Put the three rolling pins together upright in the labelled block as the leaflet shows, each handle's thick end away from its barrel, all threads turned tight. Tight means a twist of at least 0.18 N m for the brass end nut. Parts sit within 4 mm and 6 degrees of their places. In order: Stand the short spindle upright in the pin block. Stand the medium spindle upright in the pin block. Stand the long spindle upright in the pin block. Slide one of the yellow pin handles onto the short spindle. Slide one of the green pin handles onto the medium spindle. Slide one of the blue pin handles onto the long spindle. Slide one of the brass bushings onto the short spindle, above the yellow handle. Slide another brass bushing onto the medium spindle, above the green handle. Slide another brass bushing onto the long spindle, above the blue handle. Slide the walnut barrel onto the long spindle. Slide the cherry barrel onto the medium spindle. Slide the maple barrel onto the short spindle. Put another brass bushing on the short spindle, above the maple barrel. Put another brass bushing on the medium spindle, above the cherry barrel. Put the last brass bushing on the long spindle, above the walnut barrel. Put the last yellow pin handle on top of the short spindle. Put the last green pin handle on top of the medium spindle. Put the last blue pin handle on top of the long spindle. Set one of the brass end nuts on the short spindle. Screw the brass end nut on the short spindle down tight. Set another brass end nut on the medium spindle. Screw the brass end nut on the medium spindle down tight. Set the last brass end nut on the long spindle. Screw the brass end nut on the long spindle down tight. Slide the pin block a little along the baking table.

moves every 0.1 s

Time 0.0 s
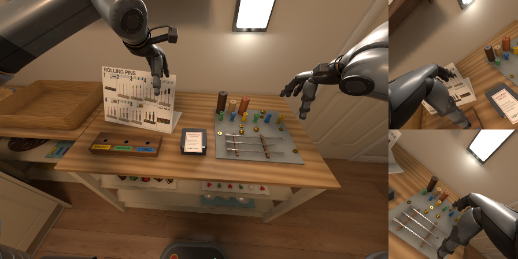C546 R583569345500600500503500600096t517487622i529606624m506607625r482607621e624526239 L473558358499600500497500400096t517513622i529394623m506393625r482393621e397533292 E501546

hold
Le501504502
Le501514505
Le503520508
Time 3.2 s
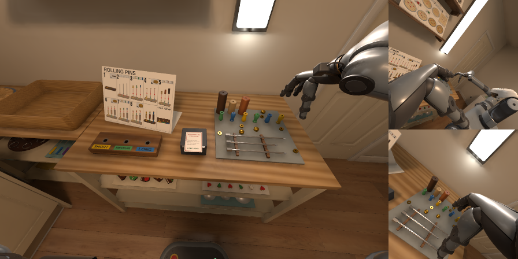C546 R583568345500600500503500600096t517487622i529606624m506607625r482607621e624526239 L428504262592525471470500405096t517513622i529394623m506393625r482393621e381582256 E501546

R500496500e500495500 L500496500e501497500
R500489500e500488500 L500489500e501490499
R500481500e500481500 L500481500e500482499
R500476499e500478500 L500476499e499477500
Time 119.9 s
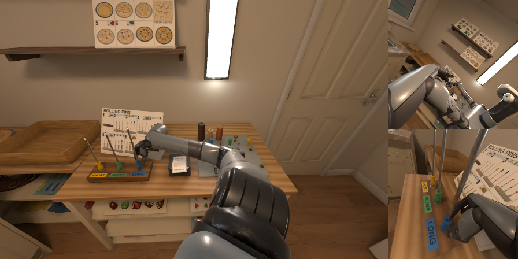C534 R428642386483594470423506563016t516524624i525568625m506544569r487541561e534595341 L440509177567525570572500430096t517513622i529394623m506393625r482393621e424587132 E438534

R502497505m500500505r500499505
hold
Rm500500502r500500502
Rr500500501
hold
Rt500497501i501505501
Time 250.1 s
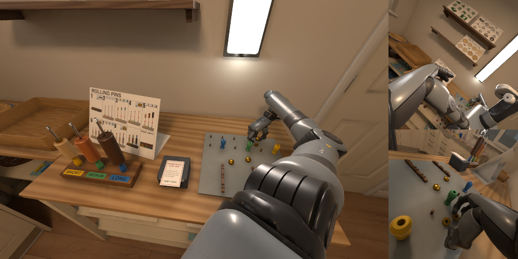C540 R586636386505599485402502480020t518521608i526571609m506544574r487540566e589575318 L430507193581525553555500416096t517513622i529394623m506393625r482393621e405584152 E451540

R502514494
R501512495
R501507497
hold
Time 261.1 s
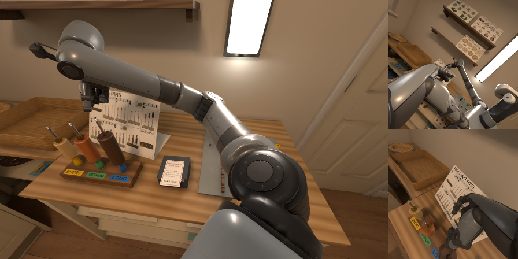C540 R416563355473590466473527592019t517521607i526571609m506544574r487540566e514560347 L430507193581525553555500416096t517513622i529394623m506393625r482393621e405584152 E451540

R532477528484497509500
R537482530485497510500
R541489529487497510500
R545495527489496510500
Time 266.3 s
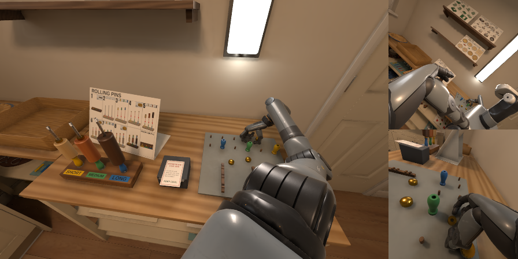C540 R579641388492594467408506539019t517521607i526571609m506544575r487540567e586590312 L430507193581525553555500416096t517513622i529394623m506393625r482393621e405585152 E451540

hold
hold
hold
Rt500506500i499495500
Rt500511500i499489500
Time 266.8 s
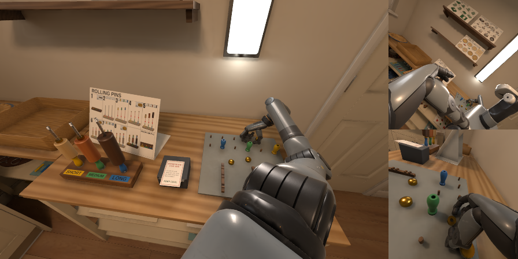C540 R579641388492594467408506539015t517524607i526568609m506544575r487540567e585590312 L430507193581525553555500416096t517513622i529394623m506393625r482393621e405585152 E451540

Rt500511500i499488500
Rt500508500i499495500
Rt500499499i500498498
Rt501505496i499490493m500500498r500500498
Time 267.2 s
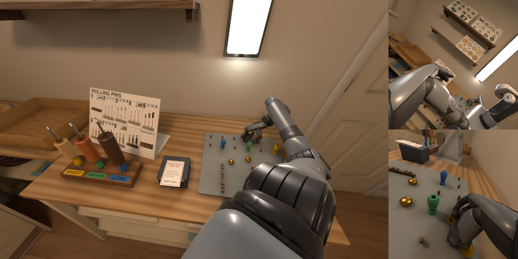C540 R579641388492594467408506539006t517530607i525561609m506544575r487540567e586590313 L430507193581525553555500416096t517513622i529394623m506393625r482393621e405585152 E451540

Rt503512493i499483489m500500497r500500497
R500500500t502511495i499487493m500500497
Ri499488495m500500497r500500497
Ri499489496m500500497r500500497
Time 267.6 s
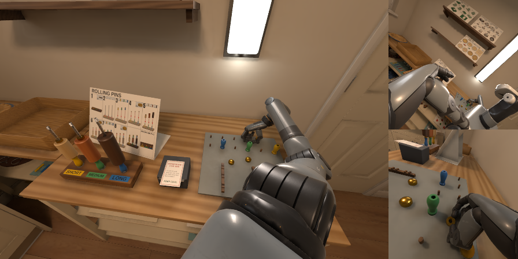C540 R579641388492594467408506539006t517529607i525560608m506544571r487540563e586590312 L430507193581525553555500416096t517513622i529394623m506393625r482393621e405585152 E451540

Rt502508497i499491497m500500497r500500497
Rt502507497m500500497r500500497
Rm500500497r500500497
R500496500t502509496i499490494m500500497
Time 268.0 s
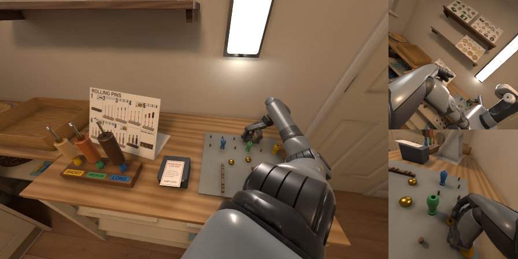C540 R579641388492594466408506539006t517529608i525559609m506544567r487540559e586590312 L430507193581525553555500416096t517513622i529394623m506393625r482393621e405585152 E451540

R499487500t502510496i499489494m500500497r500501498
R492479500501501500500t501506497i499493496m500500497r500501498
R479475501501502500500t501504497i499494497m500501498
R466475501500502500500i500495497r500501499e504501494
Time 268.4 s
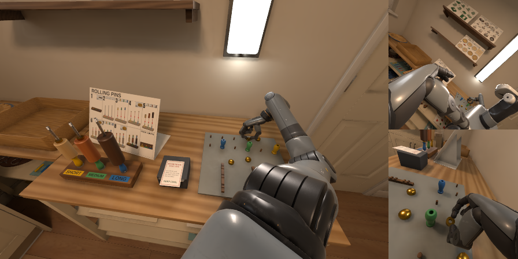C540 R573632388492594468409506541006t517529608i525559609m506544563r487541557e587590310 L430507193581525553555500416096t517513622i529394623m506393625r482393621e405585152 E451540

R456476501499502500500t502505497i500494497r500502499e502502495
R452479499499502500500t502506497i500493496
R450480498500502501500t501508496i499491495
R450481496500502501500t501509496i499490495
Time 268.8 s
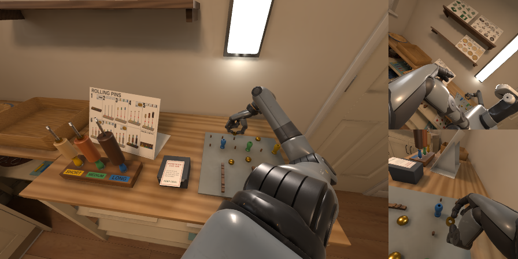C540 R551622388491594467410506543006t517529608i525559609m506545563r486543556e587591309 L430507193581525553555500416096t517513622i529394623m506393625r482393621e405584152 E451540

R450481495500503501500t502511495i499489494
R450482495i499488494
R449482494500502501500
R450482492500502501500i499489494
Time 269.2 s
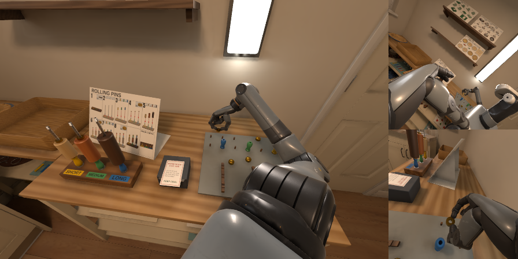C540 R529614385490594468412506547006t516529608i525559609m506545563r486543556e585593311 L430507193581525553555500416096t517513622i529394623m506393625r482393621e405584152 E451540

R451483490500503501500t502509496i499490495
R451482489t502509495i499490494
R451482488500502500500
R451482487500503500500
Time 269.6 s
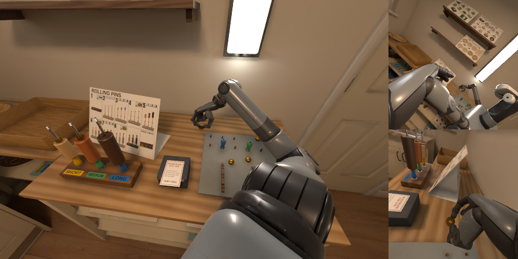C540 R507606381489594468413507550006t516529608i525559609m506545563r486543556e581592316 L430507193581525553555500416096t517513622i529394623m506393625r482393621e405584152 E451540

R452482485t502508496i499492495
R453482484500502501500t502509496i499491495
R453481482500503501500t502507496i499492496e489491516
R455481481500503501500i499493496
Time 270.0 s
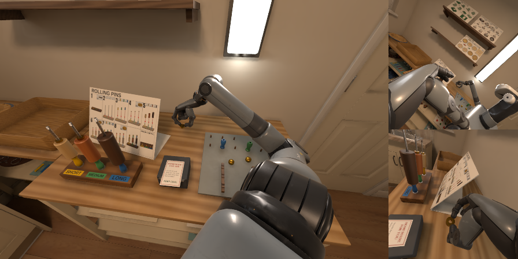C540 R486598373487594468415506553006t517529608i525559609m506545563r486543556e576590323 L430507193581525553555500416096t517513622i529394623m506393625r482393621e405585152 E451540

R456480480500502501500i499492496
R456479479500502501500t502508496i499491495
R457479477500503500500t502509495
R458478476
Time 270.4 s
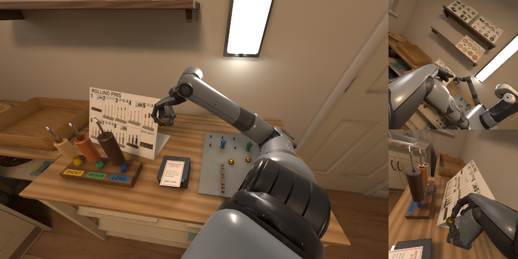C540 R467589364487594469417507556006t517529608i525559609m506545563r486543556e569584331 L430507193581525553555500416096t517513622i529394623m506393625r482393621e405585152 E451540

R458476475500502501500i499490495
R460475475500503501500
R461474474
R462472475500502501500
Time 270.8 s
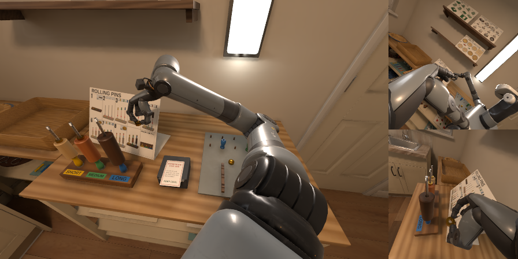C540 R449578353485594469419506559006t517529608i525559609m506545563r486543556e556577341 L430507193581525553555500416096t517513622i529394623m506393625r482393621e405585152 E451540

R462470477500502501500
R463469480500502501500
R466469485
R471472489
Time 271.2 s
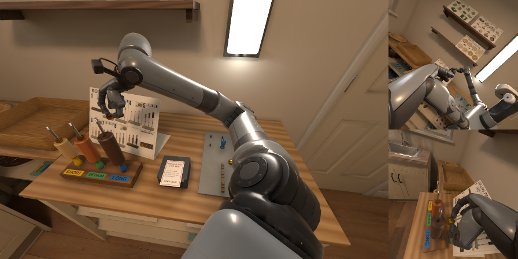C540 R433564345484594470421506561006t517529608i525559609m506545563r486543556e538570347 L430507193581525553555500416096t517513622i529394623m506393625r482393621e405585152 E451540

R479480494
R488488497t502505497i500494496
R496495500t502503498i500496498
hold
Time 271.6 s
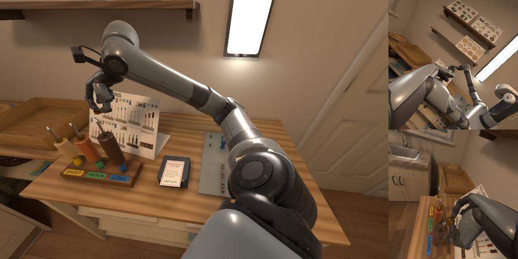C540 R428560344484594470421506561006t517529608i525559609m506545563r486543556e530566348 L430507193581525553555500416096t517513622i529394623m506393625r482393621e405585152 E451540

Rt501503498
hold
R498501497499501499500
R494503494496501498500
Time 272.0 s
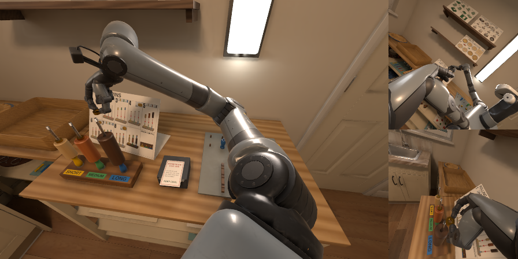C540 R427560343484594469421508561006t517529608i525559609m506545563r486543556e530566348 L430507193581525553555500416096t517513622i529394623m506393625r482393621e405585152 E451540

R492504493496500499500
R495506496498499499500
R499507498
R501506499499500500500
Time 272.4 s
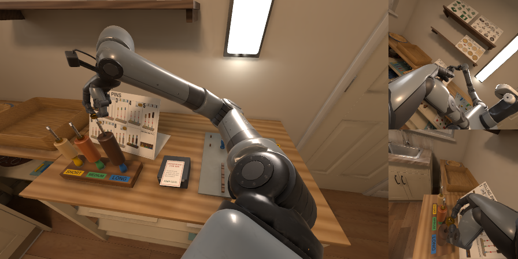C540 R426563341486593465421511560006t517529608i525559609m506545563r486543556e528567348 L430507193581525553555500416096t517513622i529394623m506393625r482393621e405585152 E451540

R500505500
R500505500
R500504500
R500502500
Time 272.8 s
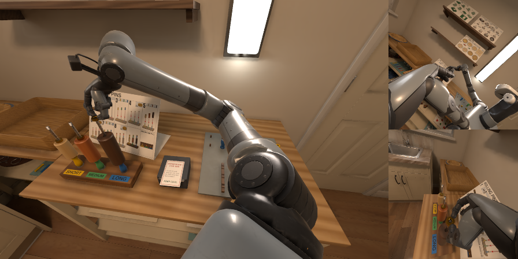C540 R426565341486593465421511560006t517529608i525559609m506545563r486543556e529568348 L430507193581525553555500416096t517513622i529394623m506393625r482393621e405585152 E451540

hold
hold
hold
R500507500
R500515500
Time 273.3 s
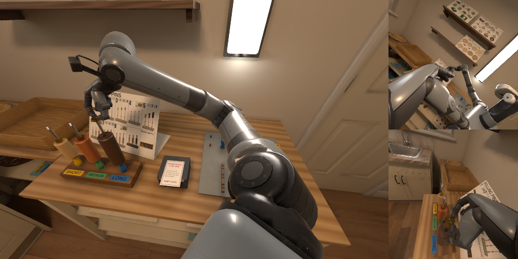C540 R426566341486593465421511560006t517529608i525559609m506545563r486543556e529569348 L430507193581525553555500416096t517513622i529394623m506393625r482393621e405585152 E451540

R500521500
R500523500
R500522500
R500519500
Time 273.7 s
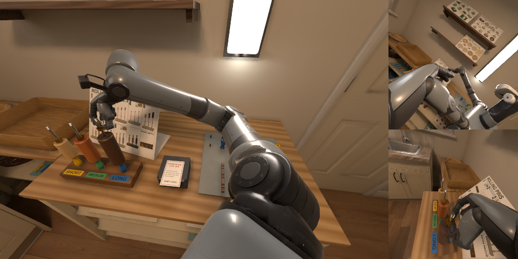C540 R426576341486593465421511560006t517529608i525559609m506545563r486543556e532574346 L430507193581525553555500416096t517513622i529394623m506393625r482393621e405585152 E451540

R500513500
R501510500
R501508500
R500507500
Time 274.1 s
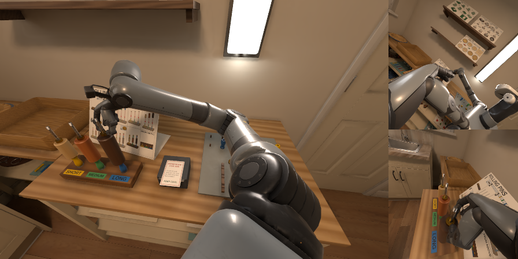C540 R426581341486593465421511560006t517529608i525559609m506545563r486543556e534576346 L430507193581525553555500416096t517513622i529394623m506393625r482393621e405585152 E451540

hold
hold
Rt500504498
hold
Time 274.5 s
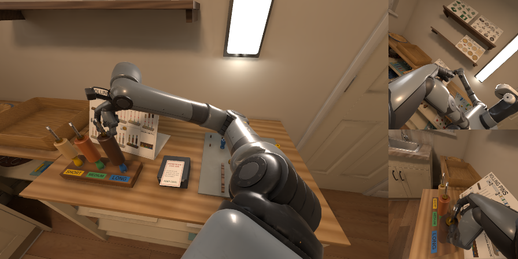C540 R426582341486593465421511560006t517529608i525559609m506545563r486543556e534576346 L430507193581525553555500416096t517513622i529394623m506393625r482393621e405585152 E451540

Rt500503499i500496498
Rt501501499i500499499
R500500501t500499500i500501500
Rt500498500i500502500
